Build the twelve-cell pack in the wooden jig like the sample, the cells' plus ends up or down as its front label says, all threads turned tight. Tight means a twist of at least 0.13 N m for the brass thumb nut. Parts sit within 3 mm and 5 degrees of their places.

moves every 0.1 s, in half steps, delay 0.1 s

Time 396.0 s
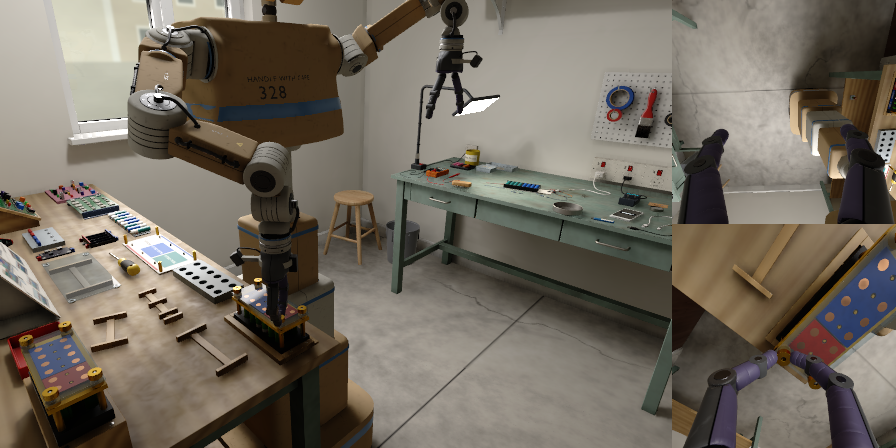C522 R473622429500600500522500598012t500485645i500514646e425528431 L574535538500600500428500430126t500575646i500426647e572460591

R498498503500612500500
R498496503500610500500e505504503
R498498503500610500500
R501498503500610500500e506498501
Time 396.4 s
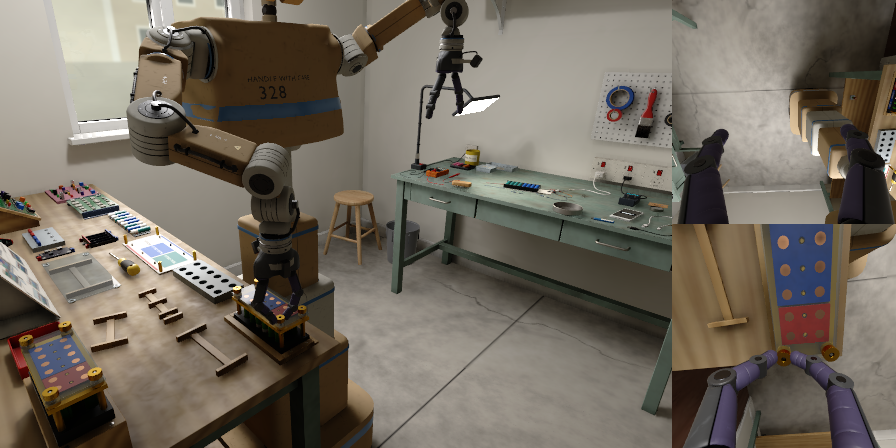C522 R473622429500600500587500550012t500485645i500514646e425531433 L574535538500600500428500430126t500575646i500426647e572460591

R499496502500610500500
R499496502500610500500e504496500
R499498502500610500500
R499498502498604499500e506496499
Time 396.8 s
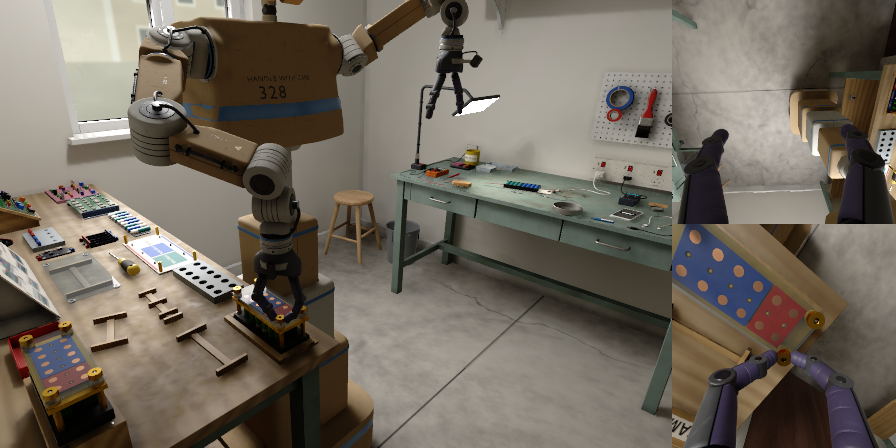C522 R473622429500600500595500470012t500485645i500514646e425531433 L574535538500600500428500430126t500575646i500426647e572460591

R499496502498580499500
R499496502501552498500
R499498502501524498500
R499496502500508500500
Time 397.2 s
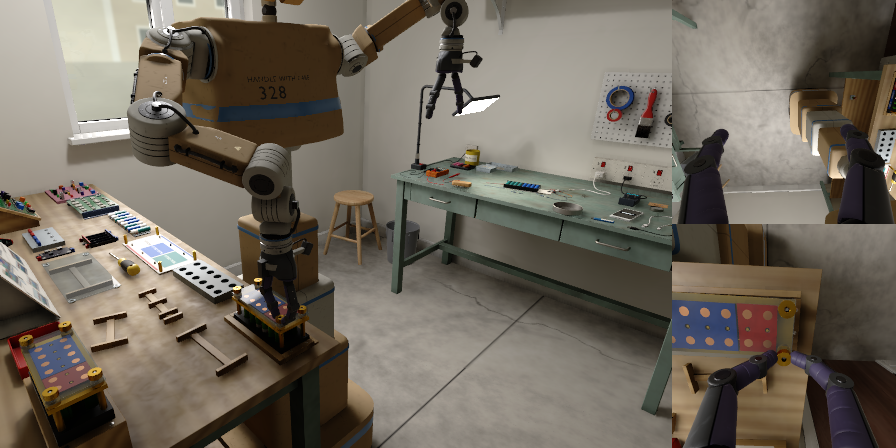C522 R474622429500600500568500427012t500485645i500514646e425531433 L574535538500600500428500430126t500575646i500426647e572460591

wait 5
R500496504
hold
hold
hold
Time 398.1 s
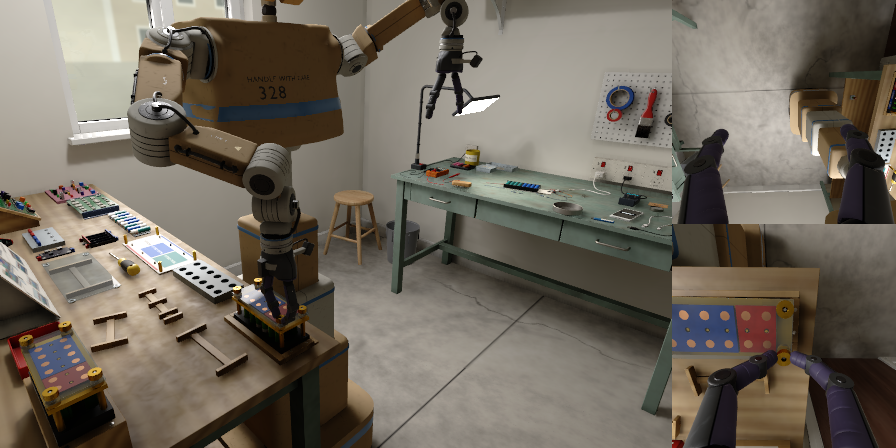C522 R474622429500600500567500426012t500485645i500514646e425531433 L574535538500600500428500430126t500575646i500426647e572460591

R498496503500502500500t500504499i500494498
Rt500499500i500499500
R499498502500502500500t500498500i500502500
R499496502t500496500i500504500
R496494502500492500500t500493500i500508500
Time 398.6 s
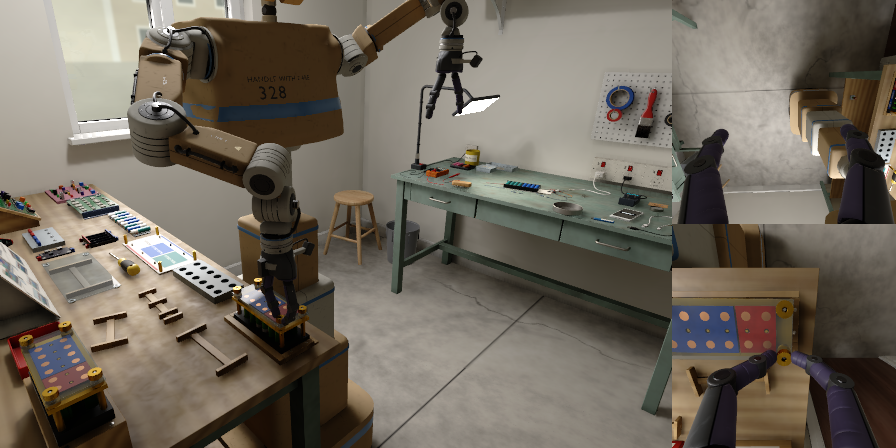C522 R474622429500600500566500425015t500484645i500515647e425532433 L574535538500600500428500430126t500575646i500426647e572460591

R497490501500476500500i500508500
R497492501500442500500i500505500
R497496501500410500500
R496498502500396500500e509478494
